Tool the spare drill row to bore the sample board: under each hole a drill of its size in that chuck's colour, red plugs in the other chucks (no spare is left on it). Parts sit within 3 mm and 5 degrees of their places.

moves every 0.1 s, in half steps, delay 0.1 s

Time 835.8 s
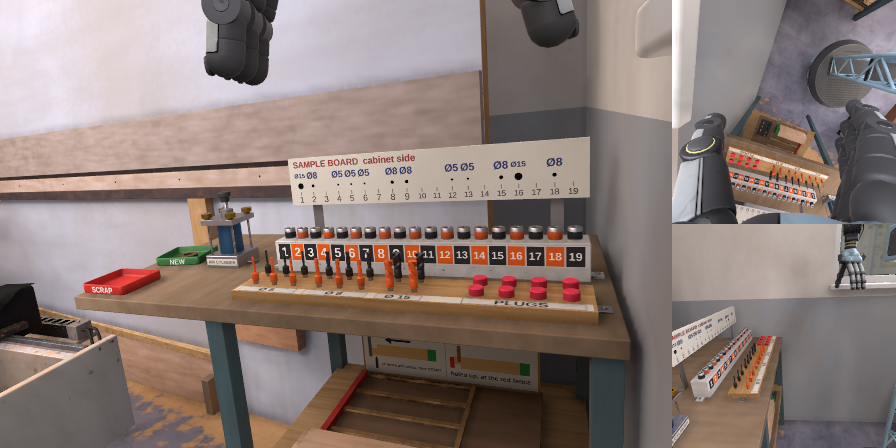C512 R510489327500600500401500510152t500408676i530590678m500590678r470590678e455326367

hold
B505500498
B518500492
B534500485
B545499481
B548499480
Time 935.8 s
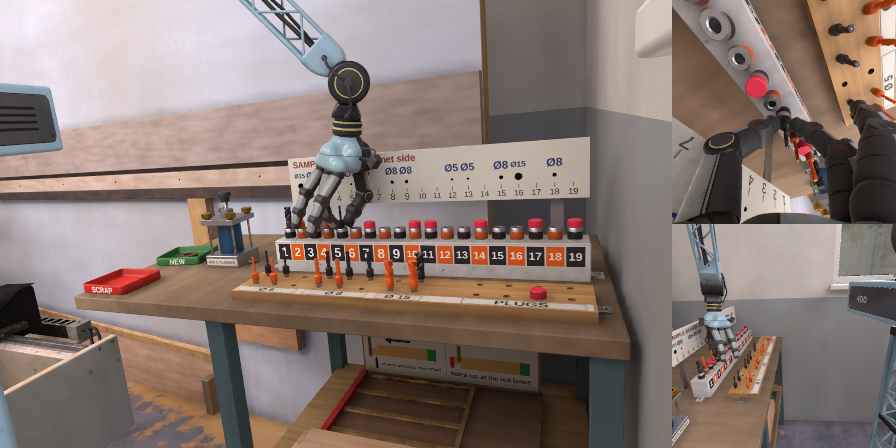C512 R504551505486598511416494446012t500482675i530595676m500517678r470595676e433400488

R500476498t500490500i500515492m500509500r500515492
R498464484500498500500i500520488m500508500r500520489
R493454463500496500500t500494500i500520487m500504500r500520488e486460482
R477454441500496500500t500498501i500515489r500515489e483450476
R459460430502496500500i500511492r500510492e478440471
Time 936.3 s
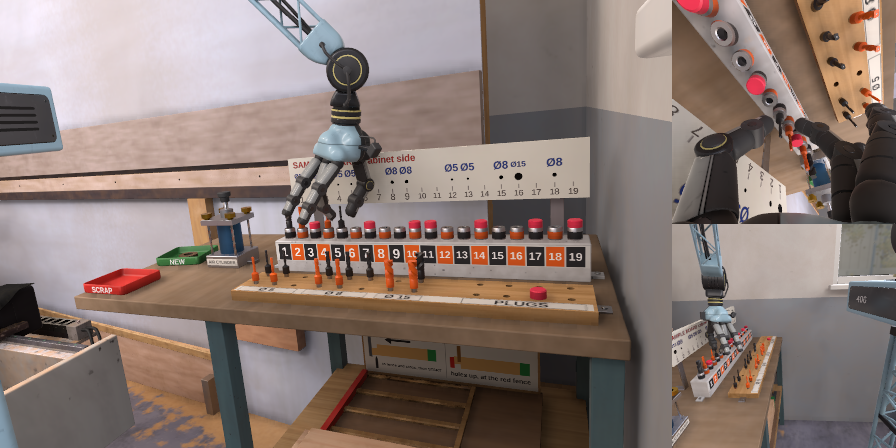C512 R504545501486598511417494445028t500473675i530613666m500525678r470613666e432395486

R437476429500494500500e474440470
R424492436500492498500i500503497r500504497e473448474
R416506445500492498500i500501499
R414518451500494500500
R415530455500494500500
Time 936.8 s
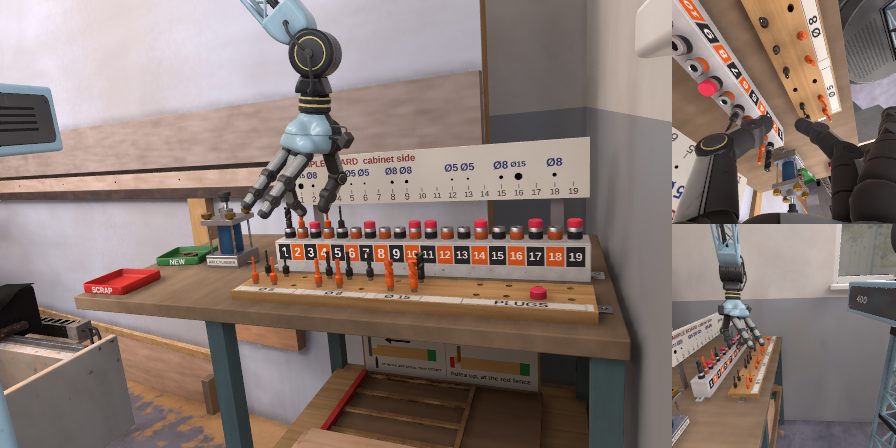C512 R488540485487598512420496441029t500473676i530624658m500525678r470625657e425380478

R418542461500492500500
R433548471
R456548482498496500500
R477542491500496500500
R491530495
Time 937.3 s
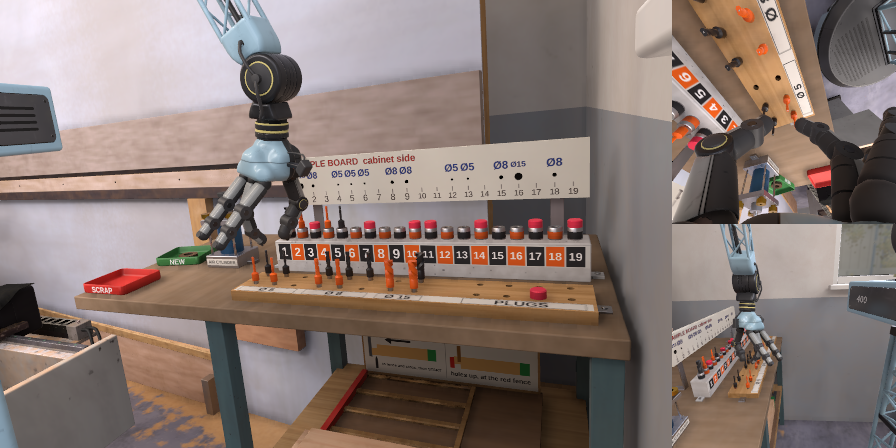C512 R469551476487599511423497436029t500473676i530625657m500525678r470625657e427380477

R498516498
R500508500
hold
hold
hold
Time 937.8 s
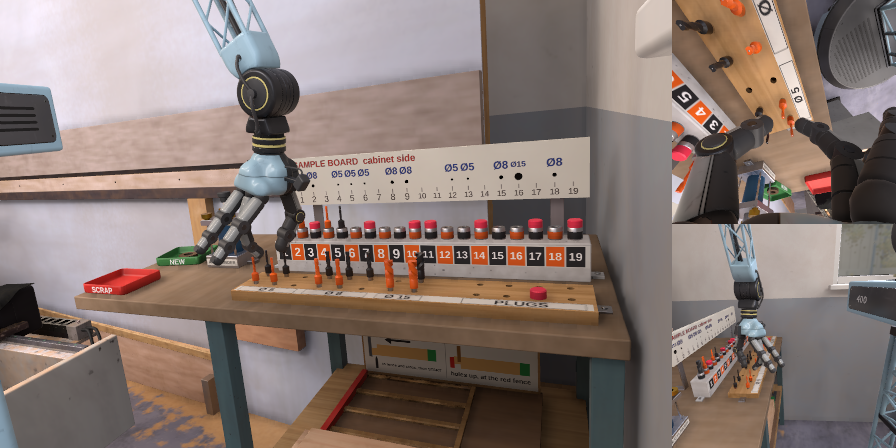C512 R468555475487598512423497436029t500473676i530625657m500525678r470625657e429382478

R500518500t500504500m500498501
R500536500t500505500m500496501
R500554500t500505500m500495500
R502556502t500505500m500494500e525548521
R500544500t500505500m500494500e518540516
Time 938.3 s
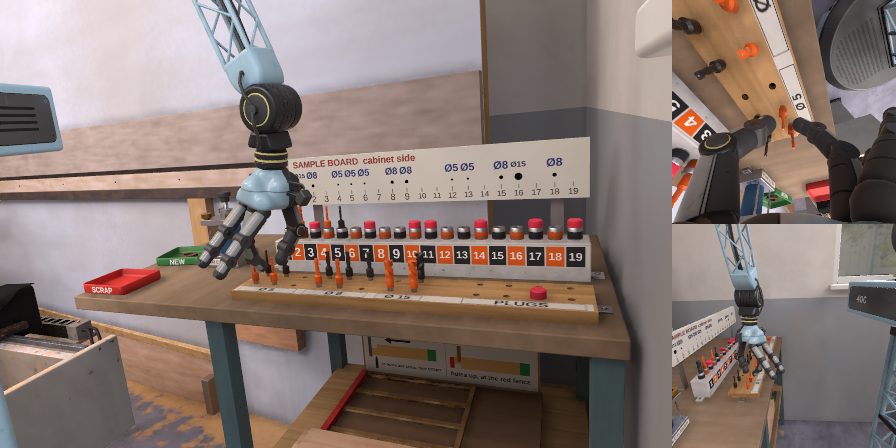C512 R468563475486598511423497436020t500478676i530625657m500521678r470625657e433387480

R500526500t500505500m500495500e511522509
R500510500t500505500m500494500e506508503
R500504500t500502500m500494500e504504501
Rt500508497i500497502m500486494r500498501e500502500
Rt500517492i500493506m500473486r500495504
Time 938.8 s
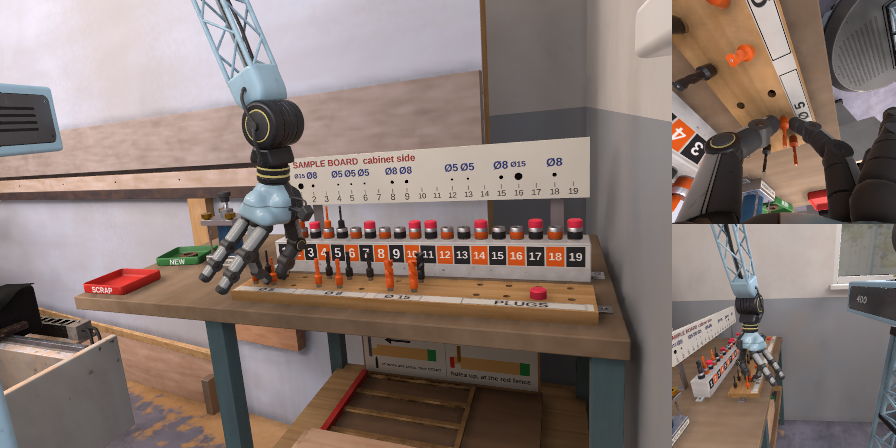C512 R468568476487598512423497436010t500482676i530624657m500515679r470624657e436393482

Rt500525487i500493506m500463478r500493506
R500496500i500492506r500492506
R500476500t500524488i500492506m500463478r500492506
R504454502i500492506r500492506
R526440515i500492505r500492505
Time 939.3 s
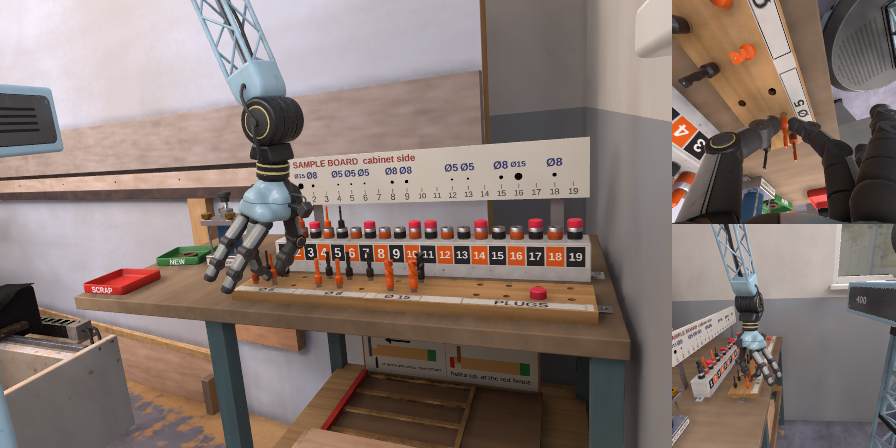C512 R468565476487598512423497436007t500484675i530613666m500514678r470614666e435392482

R554436533i500492505r500492505
R577440546i500492505r500492505
R586446553i500492505r500492505
R590454554r500492504
R594458556
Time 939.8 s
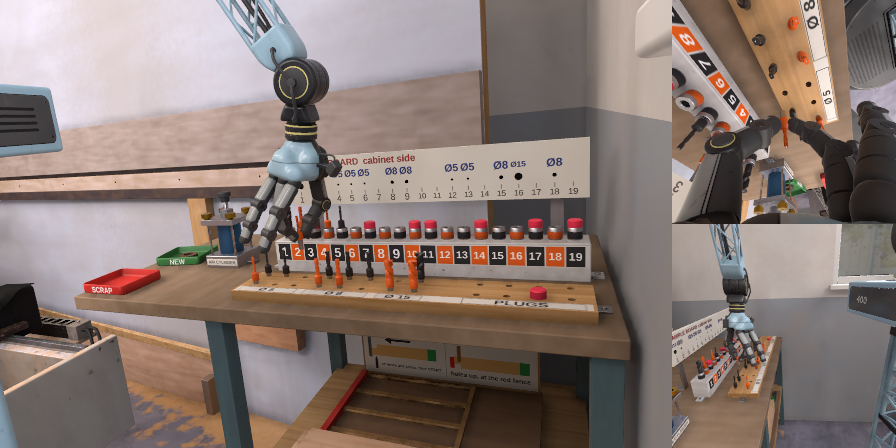C512 R485550486486598511423497436007t500484675i530601674m500514678r470602673e429385480

R596462557500502500500
R592468556r500497501
R580482549
R565494541
R539508523
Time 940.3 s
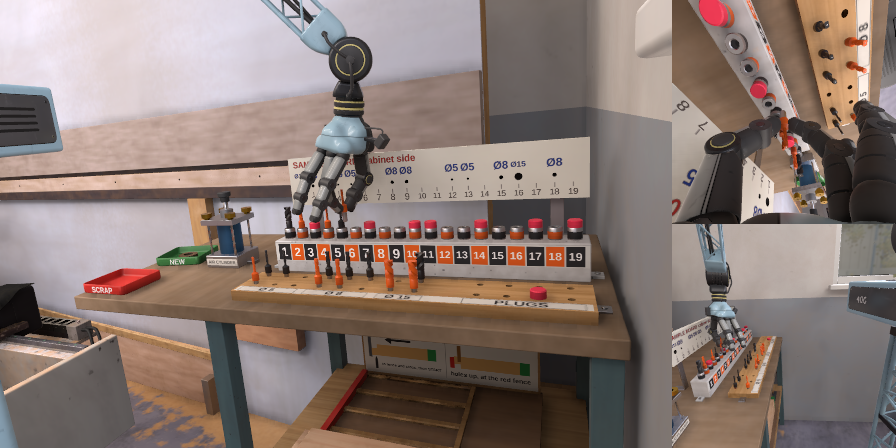C512 R507542499486598511423496436007t500484675i530599675m500514678r470595676e433393483

R515516508
R500514500
R498506500
hold
hold
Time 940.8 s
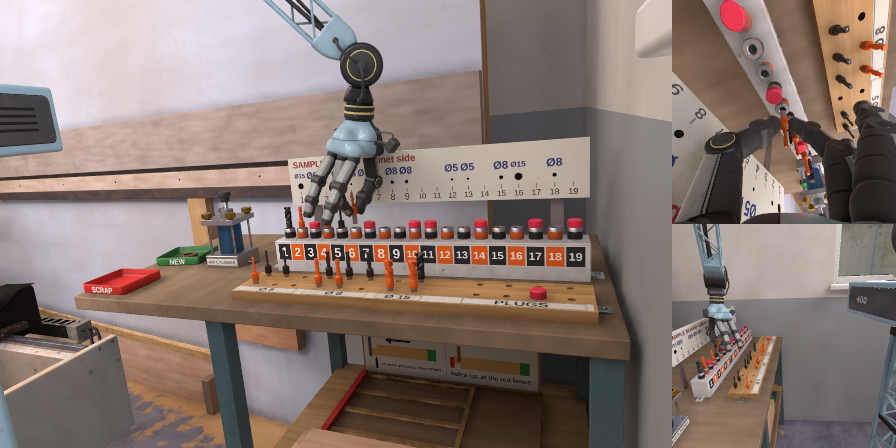C512 R511545501486598511423497436007t500484675i530599675m500514678r470595676e436397484

hold
R500502500
R500508502
R500512502
R500512502
R500510500
R500510500
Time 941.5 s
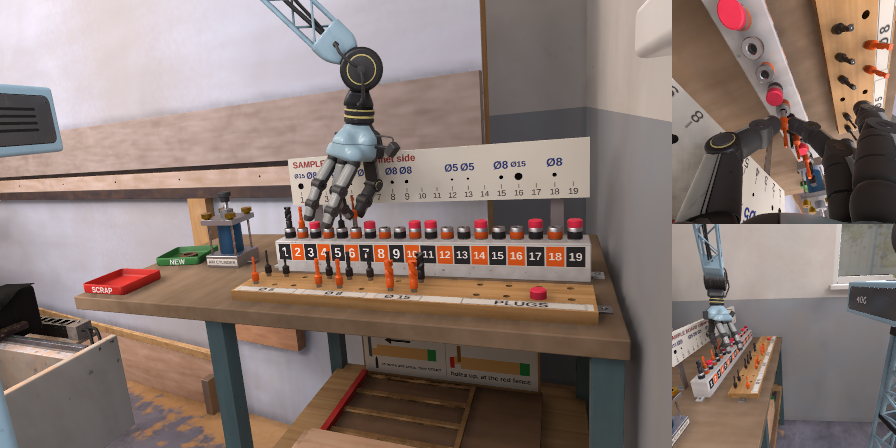C512 R511547502486598511423497436007t500484675i530599675m500514678r470595676e437399485

R500510500498500502500
R502510500
R502510500498500502500
R502512500498500502500
R500512500
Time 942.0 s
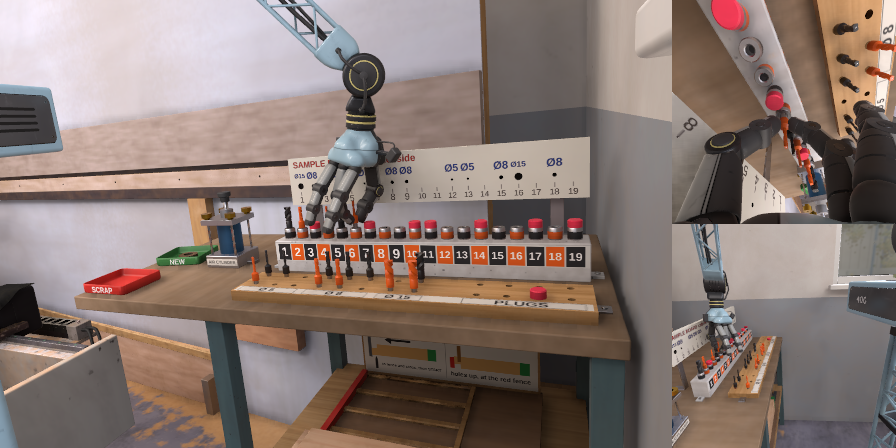C512 R511549502485598510423495436007t500484675i530599675m500514678r470595676e438401486

R500510500500500502500
hold
hold
hold
R500500500t500515493m500474487
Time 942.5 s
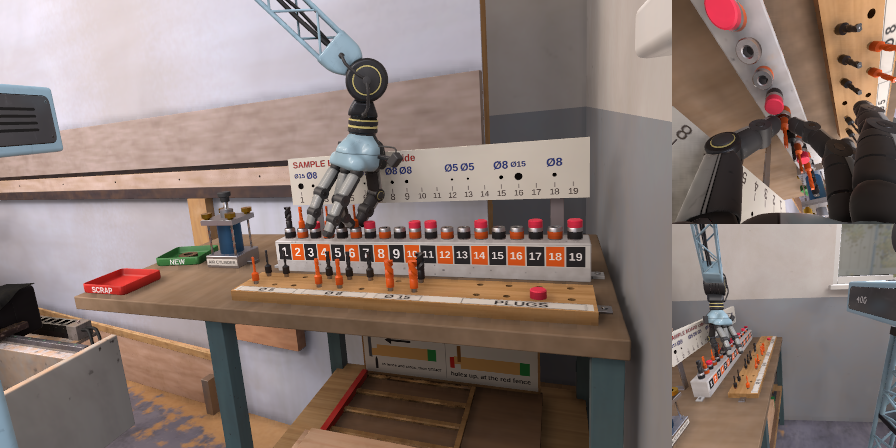C512 R511551502484598509423494436007t500484675i530599675m500514678r470595676e439403486

Rt500504499m500493498
Rt500499500m500501500
R500500502
Rt500499499m500500499
R500500500m500500499
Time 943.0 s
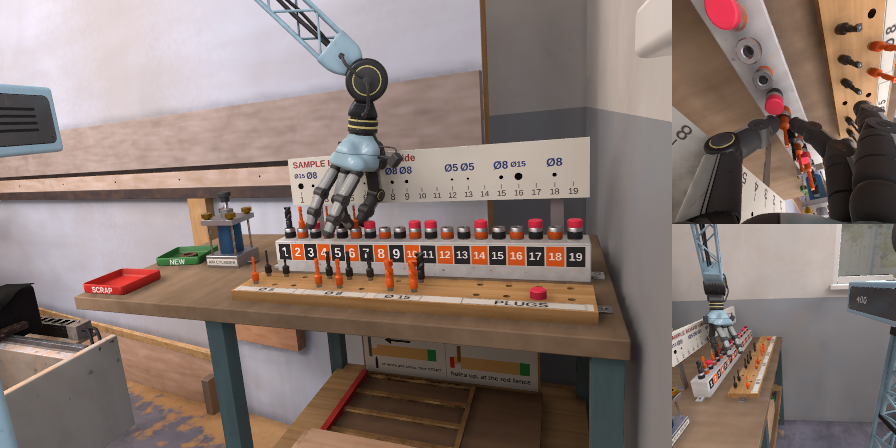C512 R511551502484598510423494436011t500482675i530599675m500517679r470595676e439403486

R500498500t500497500m500502500
R500492498t500491500i500511494m500508499r500512494
R500482498t500490501i500518488m500509500r500520489e490492503
R499474492t500493501i500517488m500506500r500520488
R496472467500508500500t500497500i500508494r500516489
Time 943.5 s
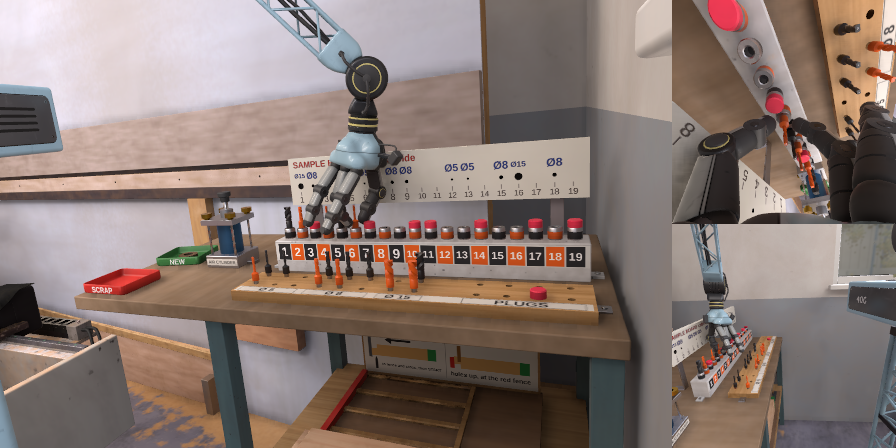C512 R511550502484598510423494436024t500475675i530610669m500523678r470606671e438402486

R492476436500516500500i500507495r500511491
R485484413500524498500i500506495r500507494
R476494406500528498500i500505496r500503497
R470504403500532498500i500507494r500505496
R468510403500532498500t500500501i500506495
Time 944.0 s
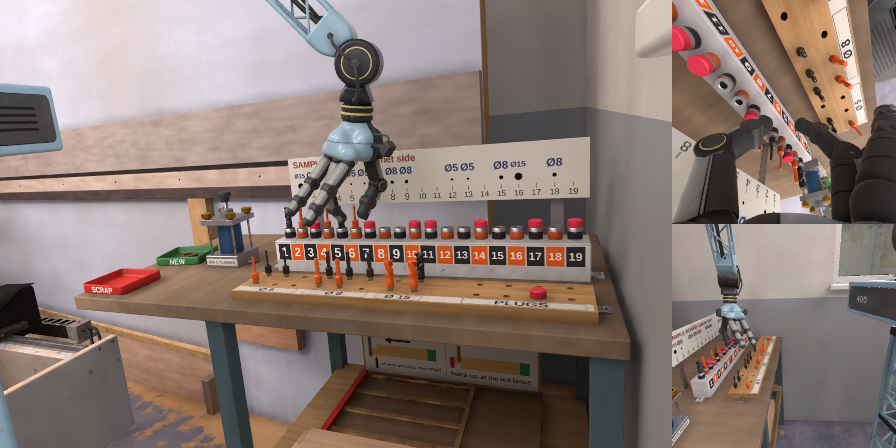C512 R508545486487598512414495449029t500473675i530619662m500525678r470621660e438392481

R468516405500532500500r500503497
R467522415500530500500e517488478
R472528434500528500500i500501499
R482532455500522498500
R491526477
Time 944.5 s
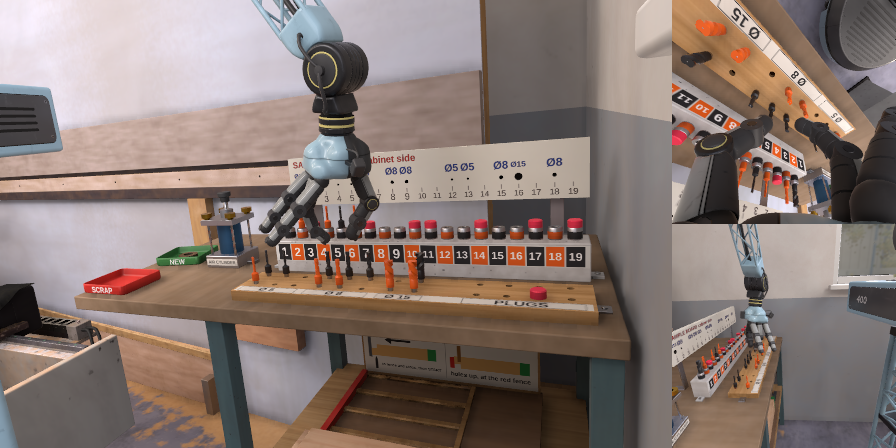C512 R500550464492598517403497475029t500472676i530624657m500525678r470625657e442387474

R497520492498504500500
R500512502
R500506502
R500502500i500502498
hold
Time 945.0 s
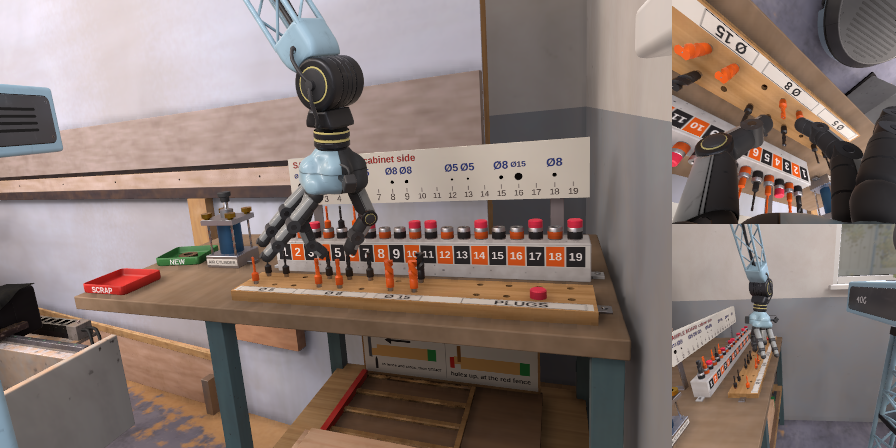C512 R499555461494598516402497480029t500473676i530623658m500525678r470625657e445389474

hold
hold
R500516500t500504500i500502498m500497500
R500534500t500506500m500495500
R500552500t500506500m500495500
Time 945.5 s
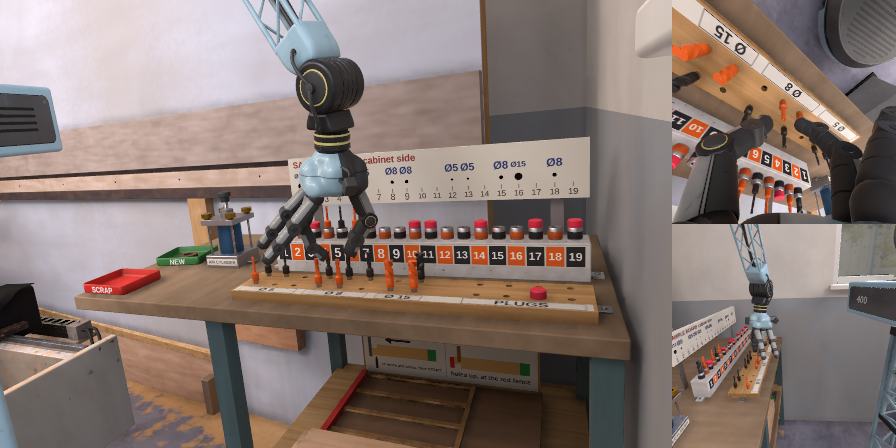C512 R499557461494598516402497480026t500474676i530623659m500524678r470625657e446390474

R500556498t500506500m500495500
R500544498t500506500m500495500
R500526500t500506500m500495500
R500512500t500506500m500495500
Rt500501499m500499499
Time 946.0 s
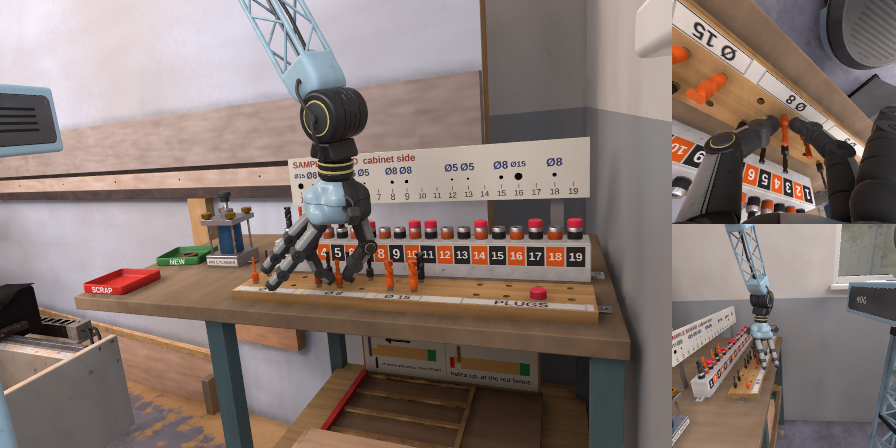C512 R499567461494598516402497480011t500482676i530622659m500517678r470625657e451399475

Rt500509496i500501499m500485494r500497503
Rt500518491i500497502m500472486r500493506
Rt500525487i500493505m500463479r500493506
R500496500t500524488i500492506r500492506
R500478500i500495504m500464480r500492506e488486500
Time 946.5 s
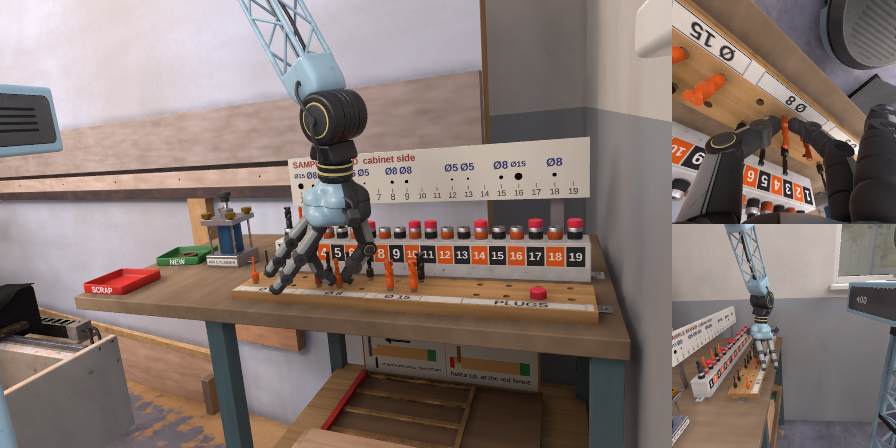C512 R499568461494598516402497480007t500485675i530613667m500515677r470618662e452399475

R502456502500498500500i500498501r500492506e476470499
R510430513500492500500r500492505e464456497
R522416529500486500500r500492505e458452497
R538420549500478500500i500502498r500492505e461466503
R550434567500474500500r500492505e470486512
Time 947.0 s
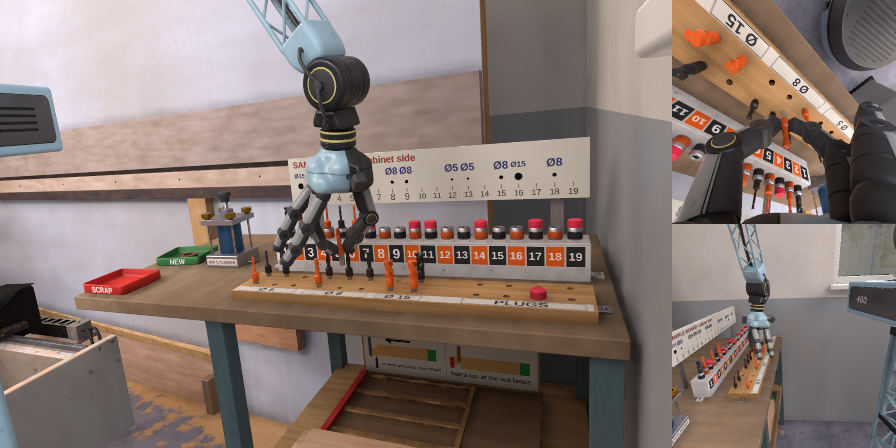C512 R502552465493598516404497473007t500485675i530604673m500515677r470606671e445391475

R558448578500472500500
R564460583500472500500
R566472585500472500500
R564482585500472500500
R555496574500476500500
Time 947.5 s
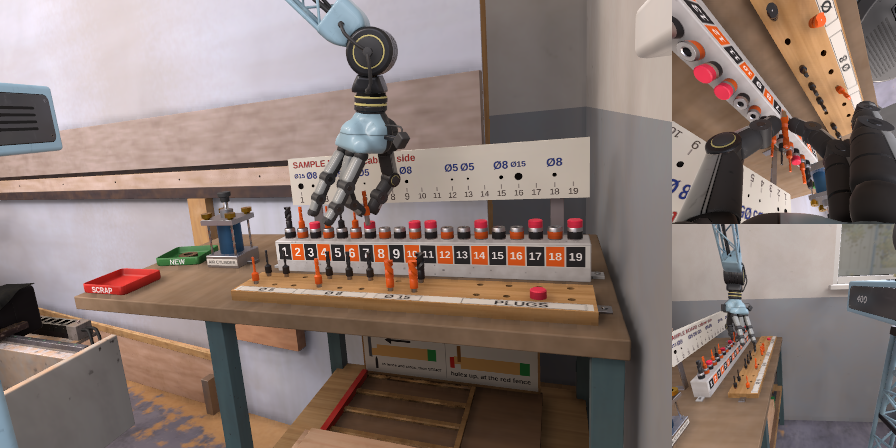C512 R518541485489598513413497450007t500485675i530602674m500515677r470599675e441392479

R541510556502482500500
R524518529502490498500
R509520509
R498512502
R498506500
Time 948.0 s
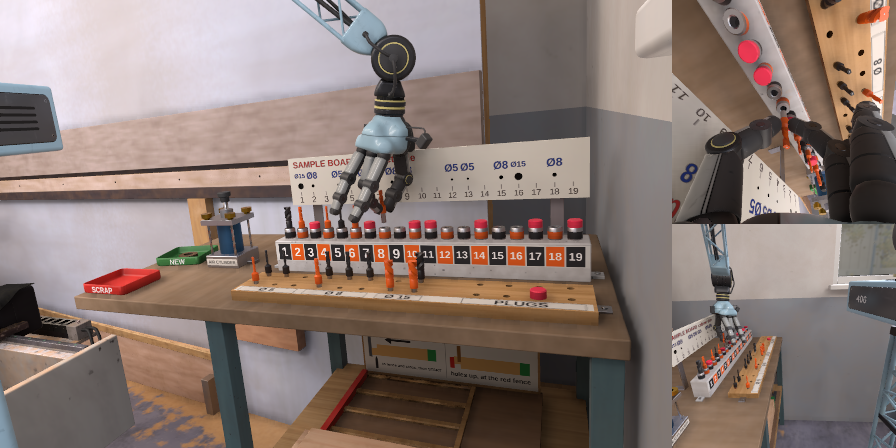C512 R525544495487598512420497440007t500485675i530602674m500515677r470599675e445401481

hold
hold
R498500500
hold
hold
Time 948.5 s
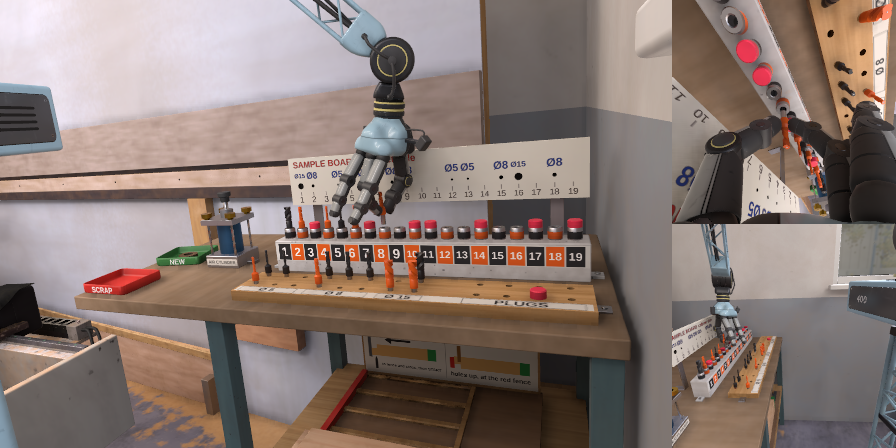C512 R525545495488598512420497441007t500485675i530602674m500515677r470599675e446401481

hold
R500502500
R500506500
R500510500
R500512500
R500510500
R502510500500500502500
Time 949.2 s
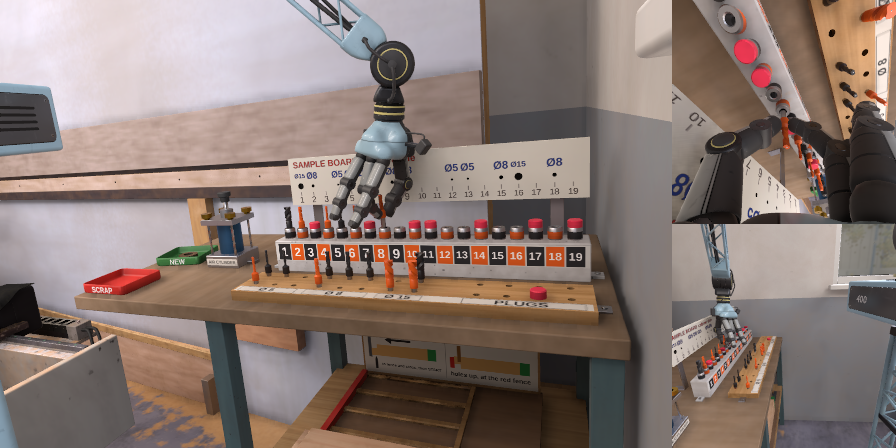C512 R525547495487598512420497441007t500485675i530602674m500515677r470599675e446403482

R502510500498500504500
R502512500
R500512500498498502500
R500512500
R500510500500500502500
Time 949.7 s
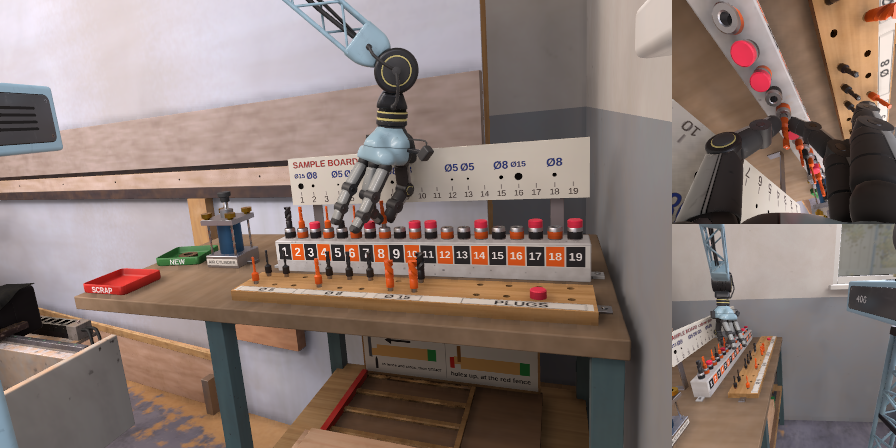C512 R525550495485598510420494440007t500485675i530602674m500515677r470599675e448406483

R500506500
hold
hold
R500502500t500519492i500506497m500470485
Rt500507497i500502499m500488495
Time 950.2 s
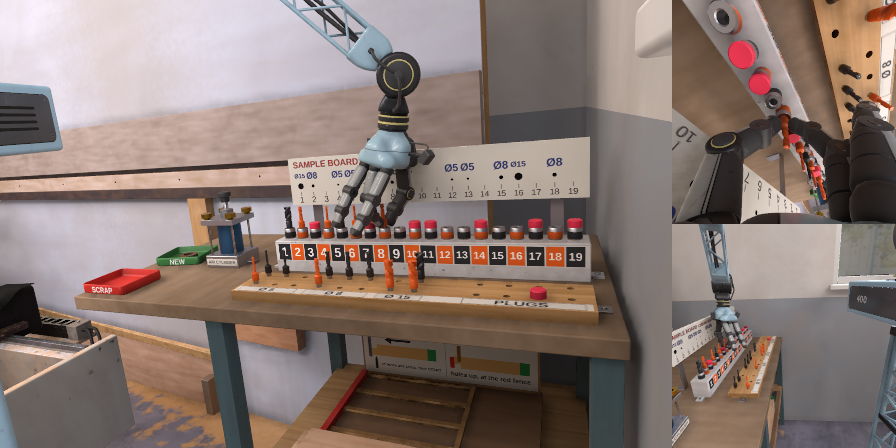C512 R526551495485598510420494440007t500485675i530602674m500515677r470599675e449407483

Rt500499500i500499500m500499500
Rm500501500
R498498500i500498501
R500494500t500500499m500500499
R500484498t500497500i500504498m500502500r500505497
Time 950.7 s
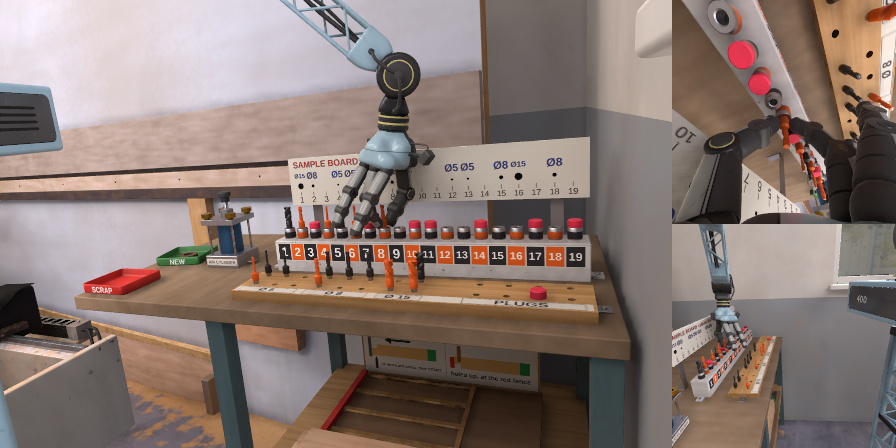C512 R526551495485598510420494440011t500482675i530602674m500517678r470599675e449407482

R501474492t500493500i500508495m500506500r500510494
R500472466500498500500t500490500i500513491m500509500r500514491
R498476437t500493500i500514489m500506500r500514490e500472482
R487486416500496498500i500513489r500513490
R471494410502496498500i500510492r500511491
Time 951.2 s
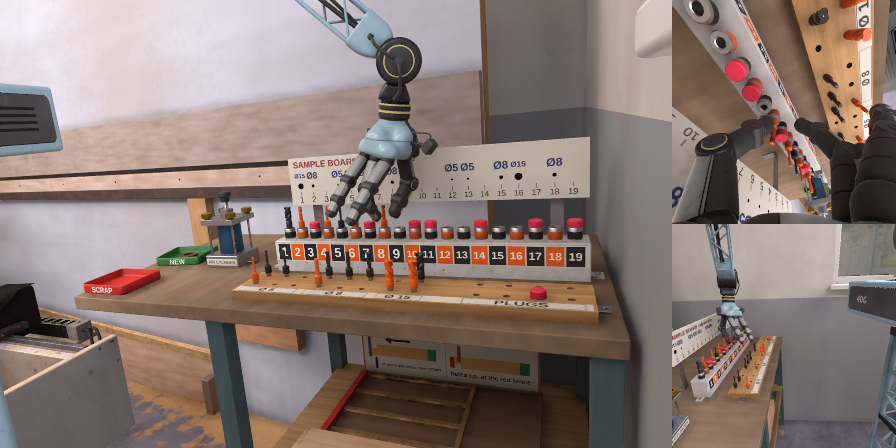C512 R526545486485598510421494440028t500474675i530616664m500525678r470615665e448402480

R456508416502496498500r500508494
R451522425500496498500i500503498
R458534448500496498500
R470536470500496500500
R485530488
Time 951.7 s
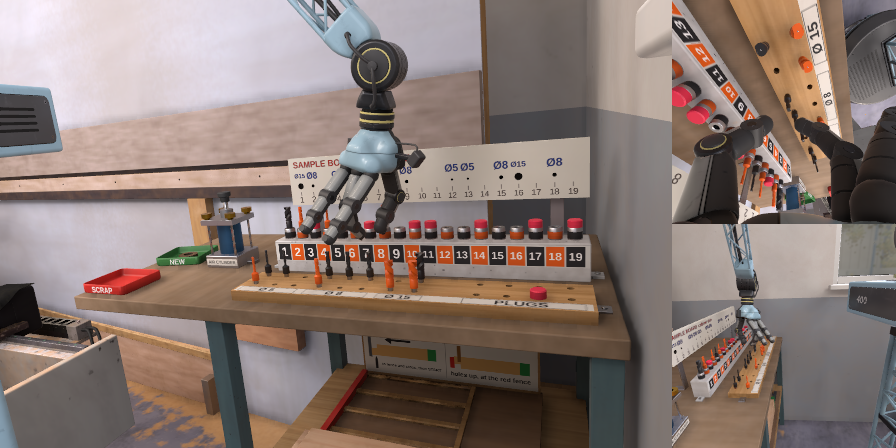C512 R515550468487598512423498436029t500473675i530624658m500525678r470625657e450394473

R497522496i500501499
R500512500
R500506500
Ri500502498
hold
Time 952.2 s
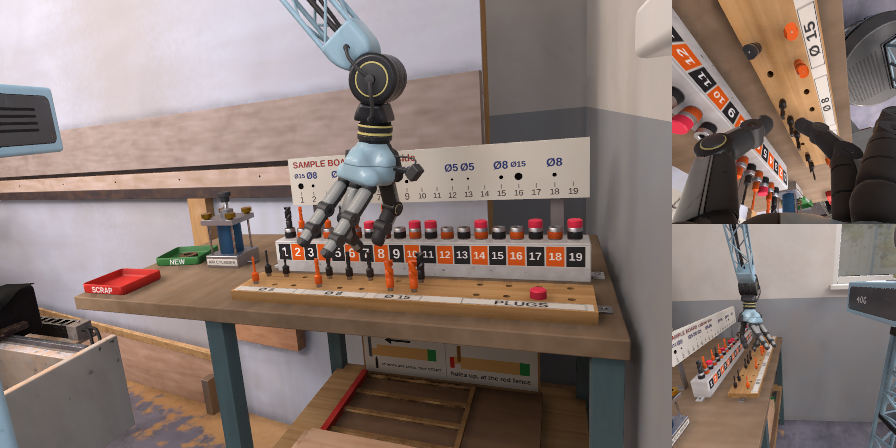C512 R514554467486598511423497436029t500473675i530623659m500525678r470624657e452396473

hold
R500516502t500502500i500502498m500497500
R500536502t500504500m500496500
R498554502m500496500
R500558500t500504500m500496500
R500544500t500504500m500496500
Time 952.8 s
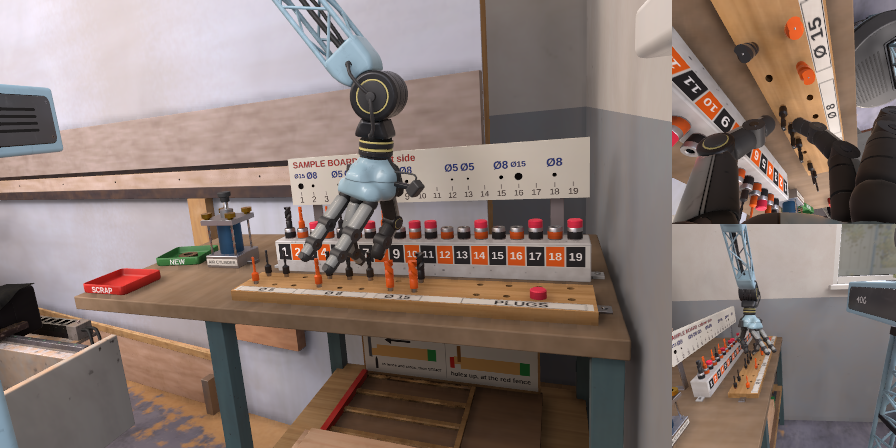C512 R514564468486598511423497436021t500477675i530622659m500521678r470624657e456403474

R500528498m500496500
R500512500t500504500m500496500
Rm500496500
Rt500504500m500496500
Rt500499500m500499500
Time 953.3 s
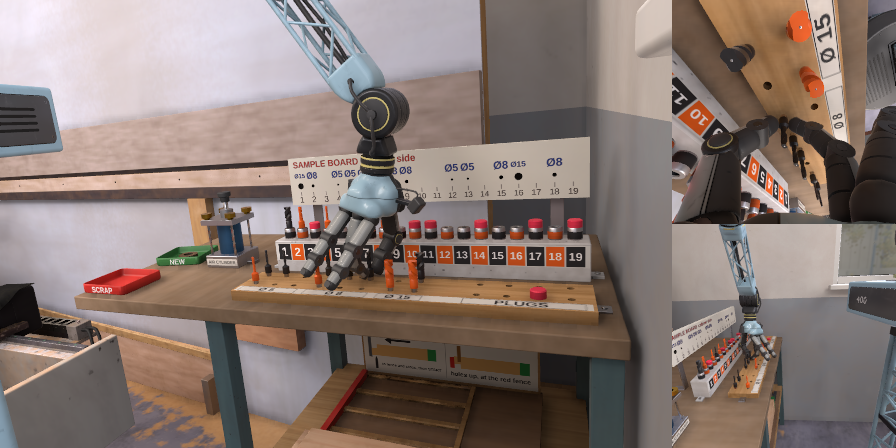C512 R514568467486598511423497436012t500481675i530622659m500516678r470624657e457406475

Rt500508497i500501499m500486494r500498501
R500498500t500517492i500497502m500473486r500495504
R500480500t500524489i500493505m500465480r500493506e487488504
R502458502i500492506r500492506
R512436518i500495504r500492506
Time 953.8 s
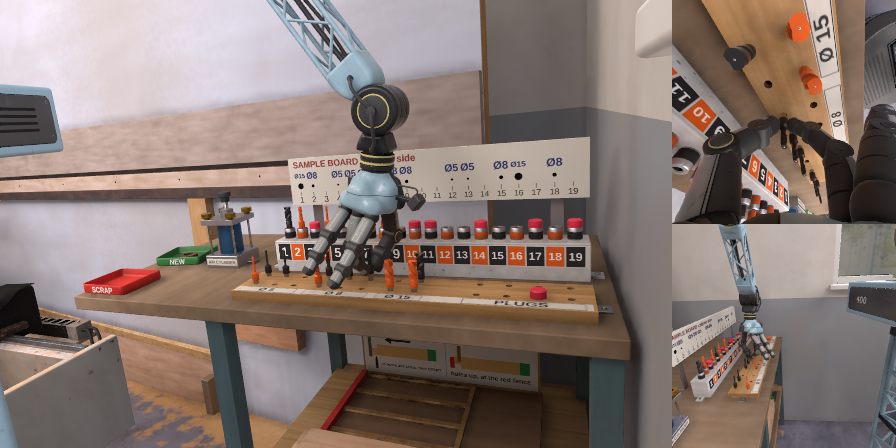C512 R514565467486598511423497436007t500483675i530613667m500513677r470619662e457405475

R528426536i500498501r500492506
R541428554r500492505
R550434565r500492505
R554442569i500502498r500492505
R553450571500502500500r500492505
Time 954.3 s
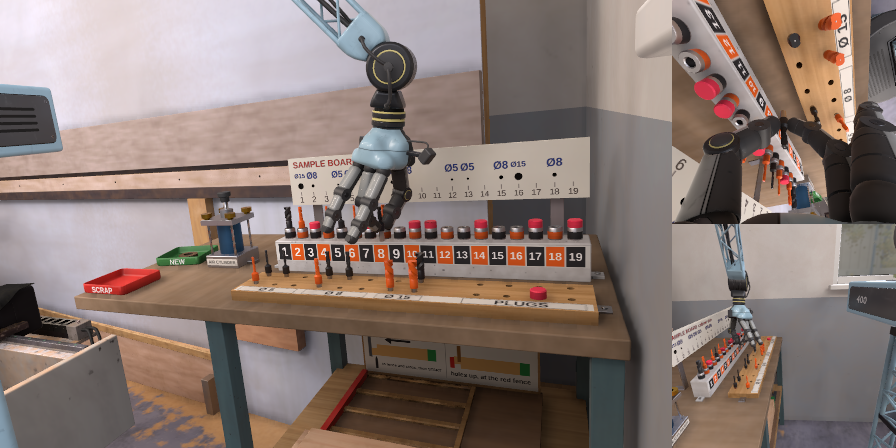C512 R523547479486598511423497436007t500483675i530604673m500514677r470606671e450399476

R546470562
R536490549
R521508527
R509514509
R500512500
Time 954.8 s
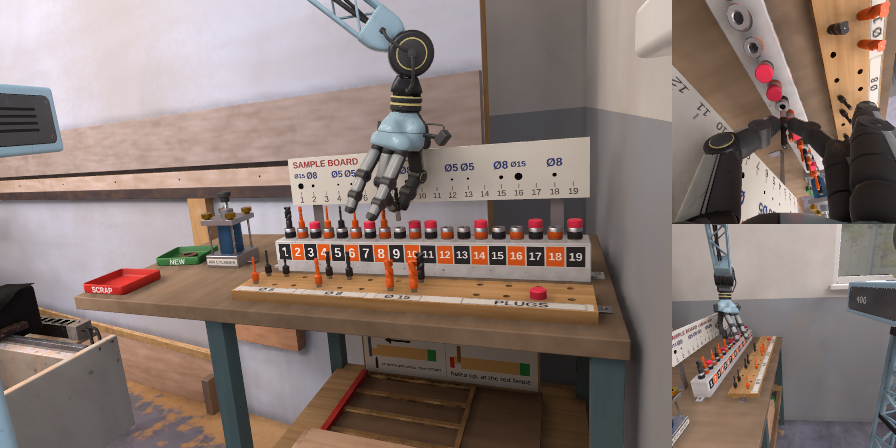C512 R532543492486598511423496437007t500483675i530602674m500513677r470599675e451404479

hold
hold
R500500500
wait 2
R500502500
R500506498
R500510498
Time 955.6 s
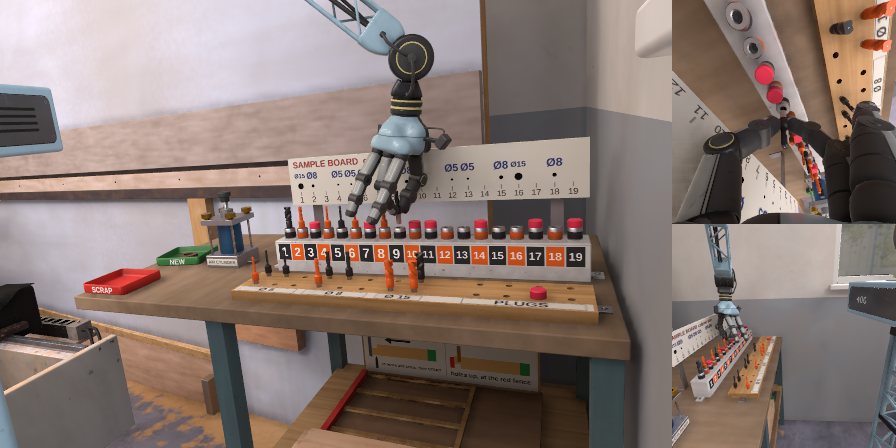C512 R532545492486598511423497437007t500483675i530602674m500513677r470599675e451405479

R500512500
R500512502
R500510500
R500510500
R500510500
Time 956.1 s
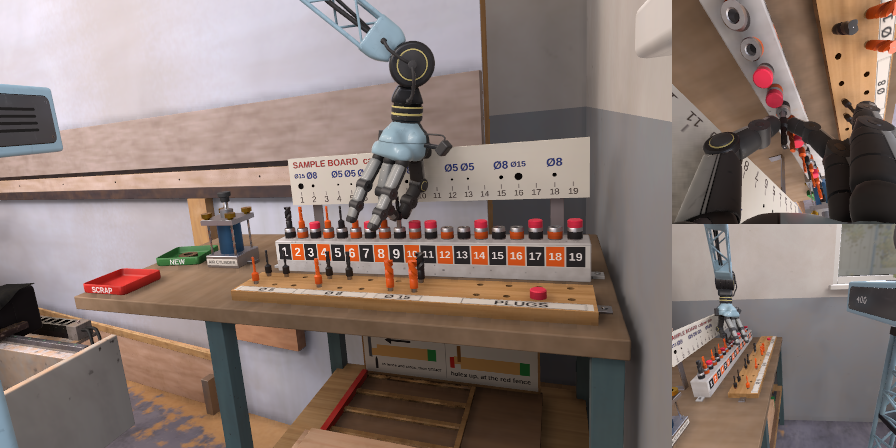C512 R533548492486598511423497437007t500483675i530602674m500514677r470599675e452406479

R500512500
R500510500
R500510500
R500508500
hold
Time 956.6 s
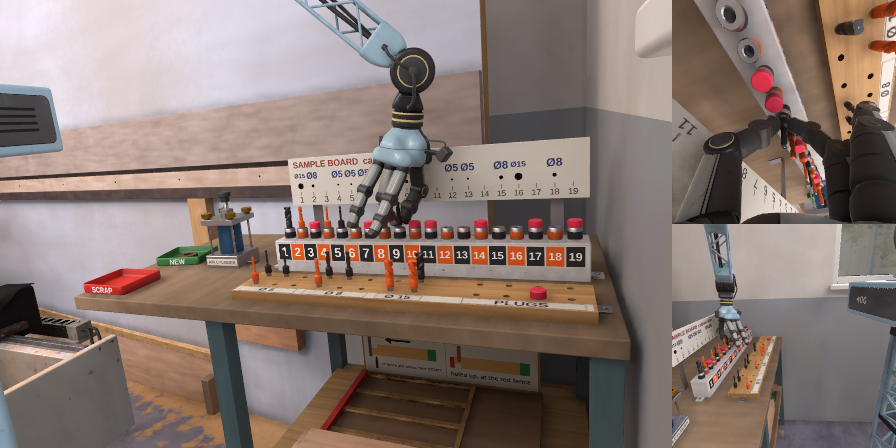C512 R533550492486598511423497437007t500483675i530602674m500514677r470599675e453408479

hold
hold
R500500500t500515494i500504498m500477489
R500502500t500504499i500501499m500494498
Rt500499500i500499500m500501500
Ri500499501
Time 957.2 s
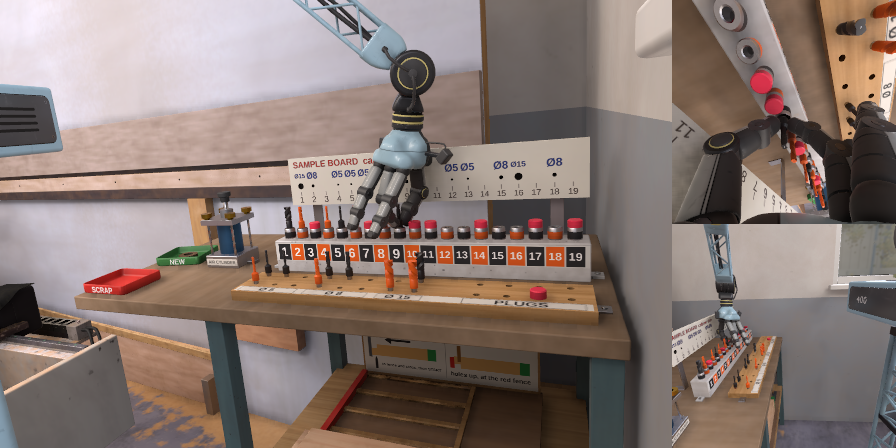C512 R533551492486598511423497437008t500483675i530603673m500514677r470599675e453409480

R498498500t500499500
R498494500t500499500m500500499
R500480500t500496500i500503498m500504500r500505497
R498462500t500491500i500511492m500509500r500513492e484478502
R486436498500504500500i500516489r500515490
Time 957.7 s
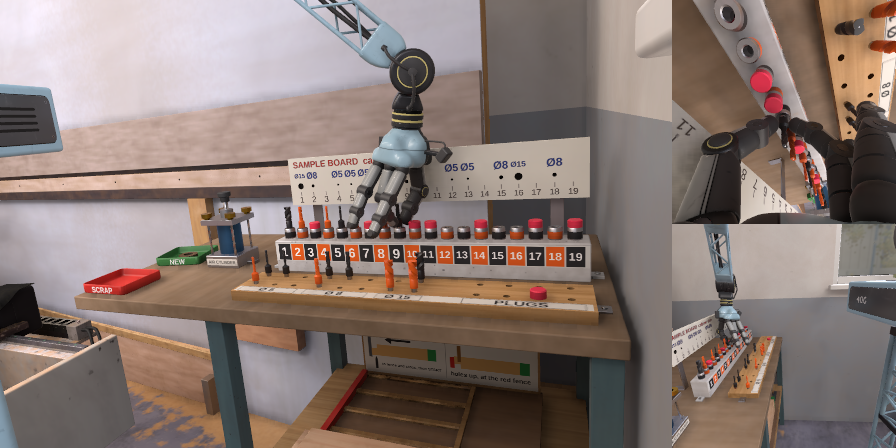C512 R533550491486598511423497437014t500480675i530603674m500517677r470600674e453408479

R468420496500508500500t500495501i500516488m500505501r500515490
R439426490500512500500i500511491r500513490
R413442485500514500500r500509492
R395466484500516500500i500505496r500505496
R389486484498518502500r500503497
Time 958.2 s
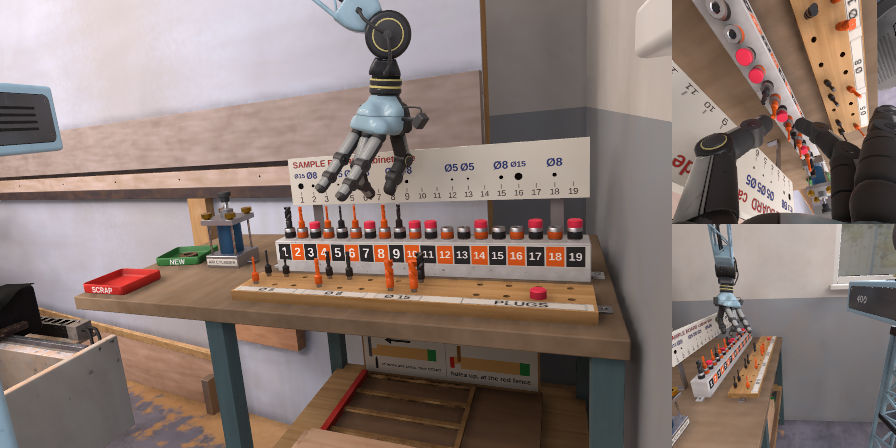C512 R521533490488598513418498443029t500473676i530619662m500525678r470620661e440391478

R387504481498518502500i500505496
R389514482498518502500i500504496r500505496e437462502
R389522484500520502500r500505496e443470501
R389528484500520502500e451476502
R391536484500518502500r500503497
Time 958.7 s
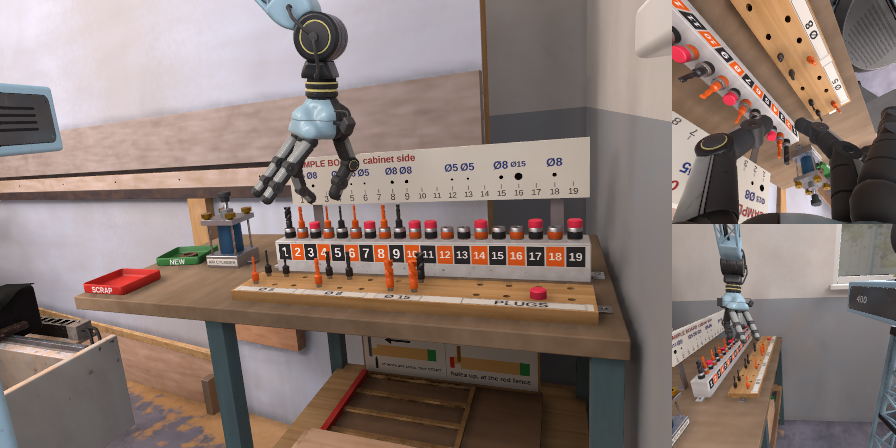C512 R493534485490598515409498458029t500473676i530624658m500525678r470621660e424378477

R395542484500518502500
R399548485498516500500
R405552484498514500500
R423554486500514502500
R447552489500512502500e505528521
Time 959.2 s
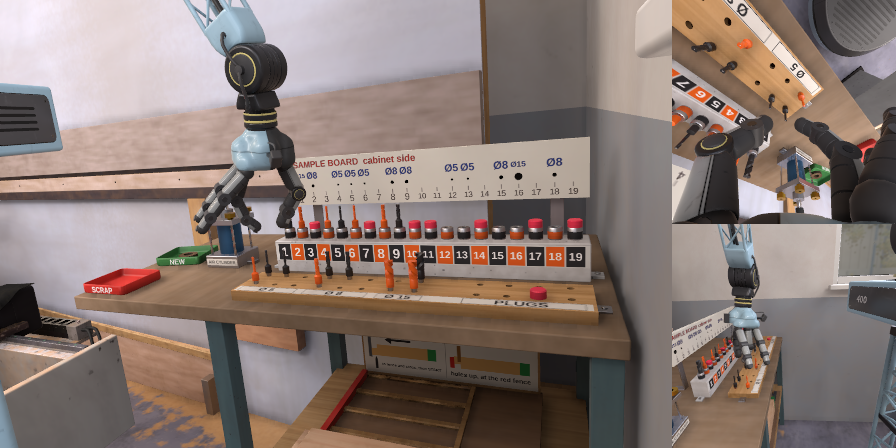C512 R466545481493598516404498472029t500473676i530624657m500525678r470624657e416375478

R474542495e505530523
R490528501
R498514500
R502506500
R500502500
